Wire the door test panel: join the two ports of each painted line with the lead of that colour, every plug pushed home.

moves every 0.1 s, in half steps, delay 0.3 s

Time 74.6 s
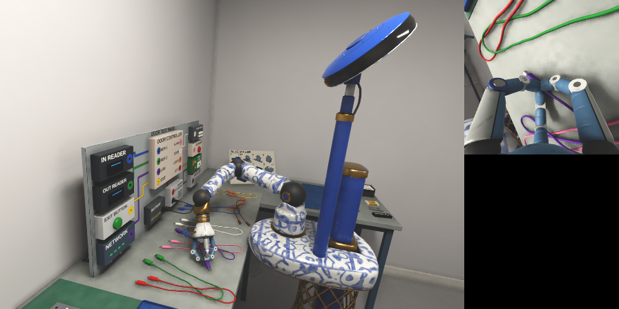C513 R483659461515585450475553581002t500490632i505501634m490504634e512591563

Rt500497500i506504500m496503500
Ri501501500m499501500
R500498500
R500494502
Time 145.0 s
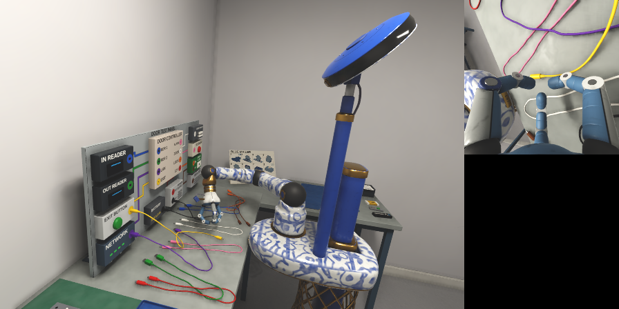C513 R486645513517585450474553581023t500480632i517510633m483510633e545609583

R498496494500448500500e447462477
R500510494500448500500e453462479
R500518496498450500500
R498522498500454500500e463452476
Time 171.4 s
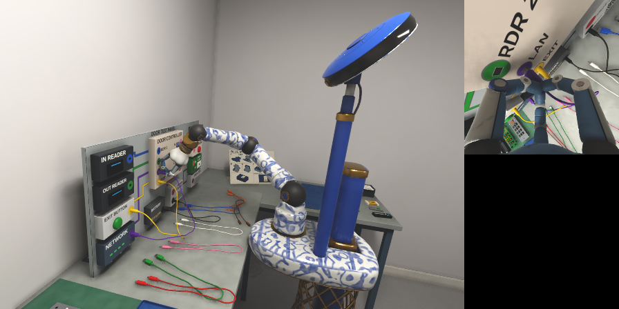C513 R429591522445582515582557490000t500493629i507503633m491502633e525560562

hold
R488498503
R482496505
R480496505m524489478
R478498507t500510493
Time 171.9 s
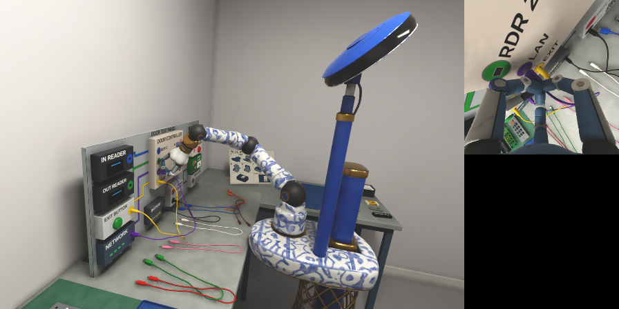C513 R429591522445582515582557490000t500493629i507503633m491502633e525560561

R474500509i477486477
R470502510t500510493
R472506506i476485477m525487477
R478506503
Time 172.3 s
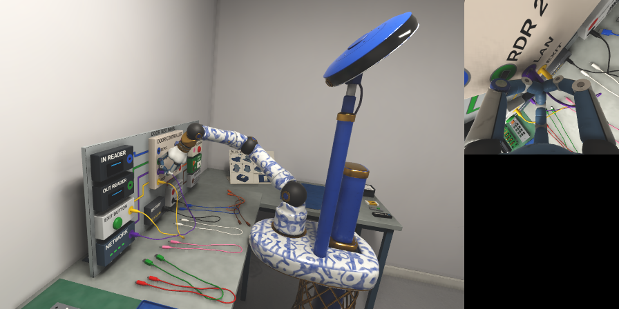C513 R427590522445582514582556490000t500495629i507506634m491504634e524560560

R480504505i476483476
R482500507
Rt500509492m525485476
hold
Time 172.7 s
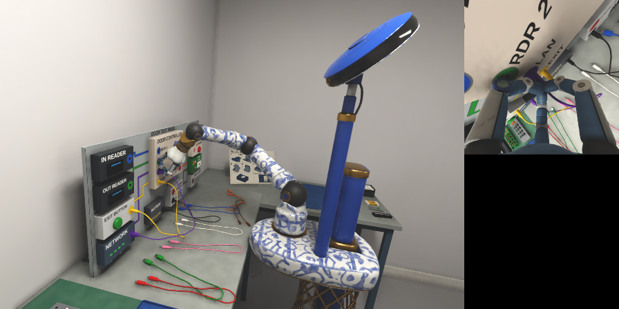C513 R426590522445582515582557490000t500496629i507507634m491506634e523560560

hold
R482502505
hold
R488500505t500507494i478485479m523486479
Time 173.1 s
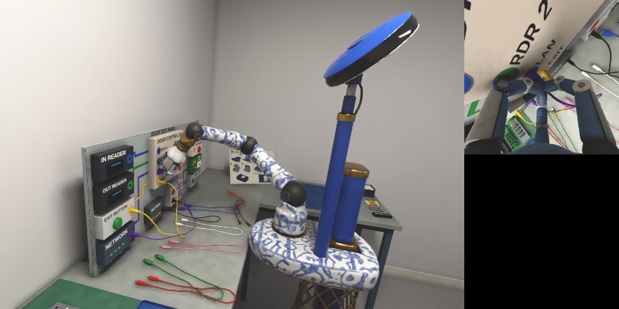C513 R426590522445582514582556490000t500496629i507507634m491506634e523560560

R496496500500500500500t500498499i490491489m511493489
R502492498t500488503i504500496m498501496e500502500
R506488498t500485504i510504498m492504498
R514476495i510505499m491505499
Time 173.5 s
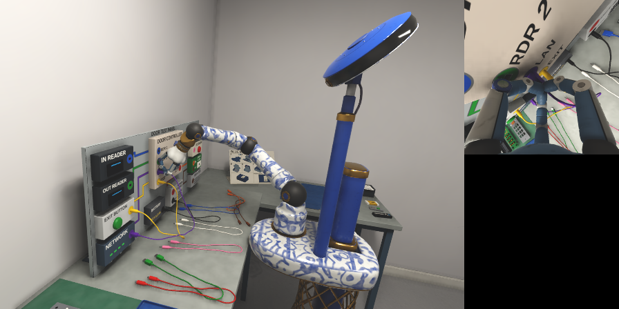C513 R426590522445582514582556490000t500495629i507506634m491505634e524560560

R524464495t500491502i508504501m493505501
R545472481500502498500t500497500i503501501m497502501
R578490462500506498500t500500499
R593514441498508498500e531482510
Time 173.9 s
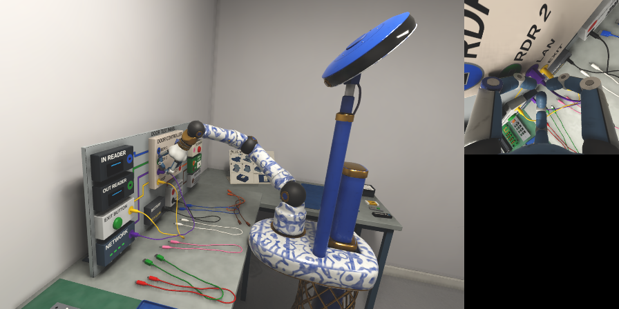C513 R429585522445582514582557491022t500481633i516510632m483509632e525558560

R588540427498510498500t500501500e512488501
R571560416498512498500m501500500e493488484
R559570409498514496500e474486467
R549576407496516496500e459488454
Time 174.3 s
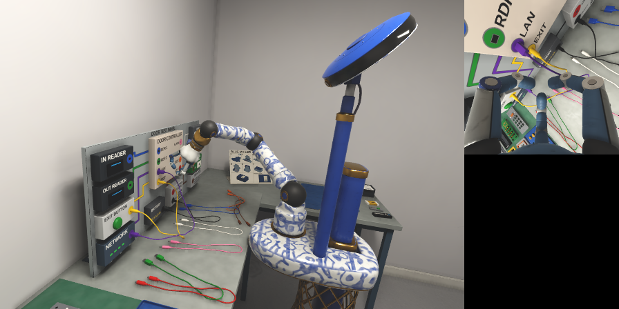C513 R447588510446582517581557486023t500481632i517510633m483510633e531554561

R541582408496516496500e449492445
R533586408496514496500e438500433
R523586409496514498500e434508424
R515590409496514498500e429520416
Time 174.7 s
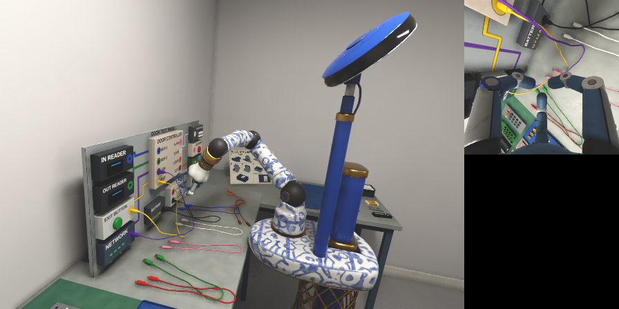C513 R458605491449583521579556475023t500481633i517510633m483510633e523551552

R509592411496514498500e429532412
R497594416496514498500e431544412
R484598425498512500500e437556413
R465592442498510500500e448562429
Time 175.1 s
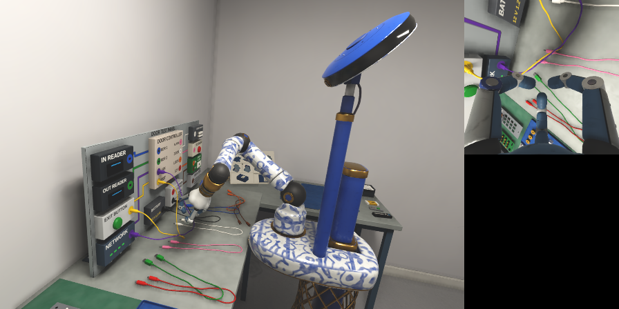C513 R461624471452584525577554465023t500481633i517510633m483510633e508555534

R446578465496508500500
R445554487496506500500
R458530500
R474512503
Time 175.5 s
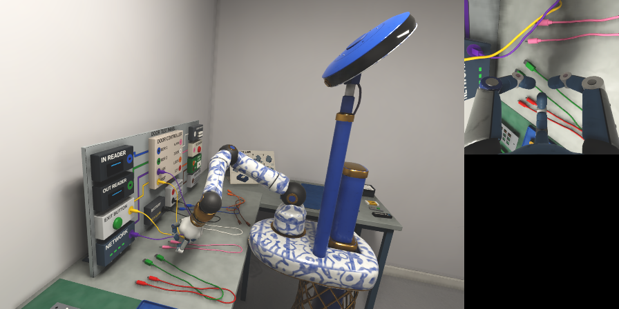C513 R454644459455585528573553458023t500481633i517510633m483510633e497567518

R488504503
R496500502
hold
hold
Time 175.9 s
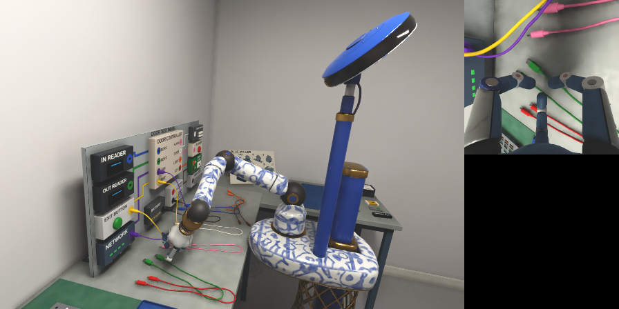C513 R448648458455585527573553456023t500481633i517510633m483510633e495570516

hold
R490508505500498500500
R482518509
R475528515500496502500
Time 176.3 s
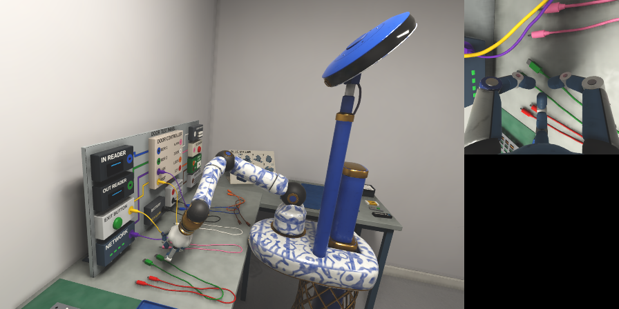C513 R448648459455585527573553457023t500481633i517510633m483510633e495570517

R471532518500494502500
R477532513
R484528507500496500500e494522506
R494520504
